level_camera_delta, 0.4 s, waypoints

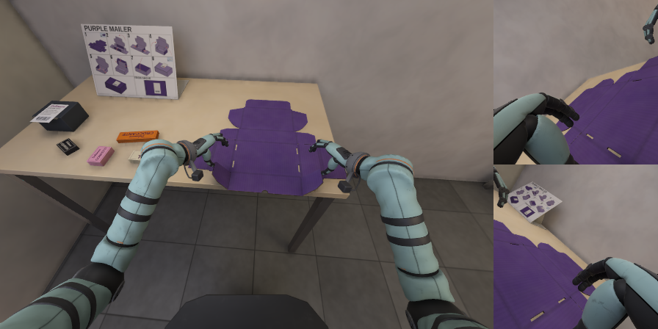R 214 443 371, -32 89 33, -24 -41 88, 63, tips 2 0 103, 17 76 105, 4 76 105. L -83 442 397, 38 89 26, -39 41 -83, 63, tips 2 0 103, 18 -75 105, 3 -75 105. Base. Head 0 42. Camera 1329, 0 78 63, 100 0 0

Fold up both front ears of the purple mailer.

R445508510496501514492t526508501i500500500m500500500 L558508499493499488493t525493501i500500501m500500500 B499500500 E499500
